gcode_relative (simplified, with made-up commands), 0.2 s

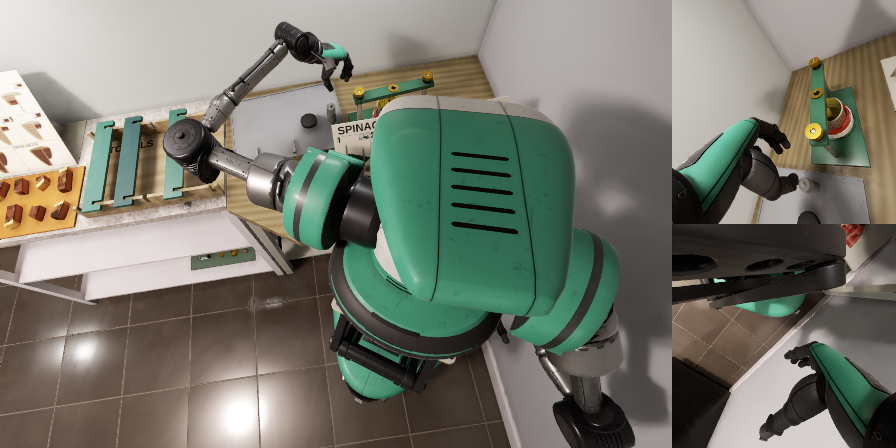R 36 -255 785, -67 -59 -46, 40 23 -89, 96, tips 15 -12 123, 21 106 124, 4 106 125, -13 107 122, -28 104 102. L 444 389 1046, 1 -1 -100, -94 35 -1, 38, tips 15 -21 124, 24 -74 125, 6 -73 126, -10 -40 66, -21 -39 59. Base. Camera -212 14 1778, 33 24 -91, 43 -90 -8

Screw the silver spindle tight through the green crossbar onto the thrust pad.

T2 G91 G1 X-0.2 Y4.4 Z-4.9 A-0.1 B0.0 C8.0 S37.9
